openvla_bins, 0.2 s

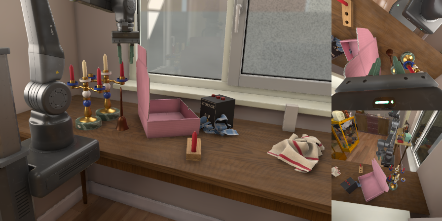R -169 -212 1172, -2 95 32, -98 5 -22, 35. Base. Camera 1373, 2 -95 -31

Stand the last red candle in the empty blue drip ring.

146 141 96 128 128 128 82 128 128 128
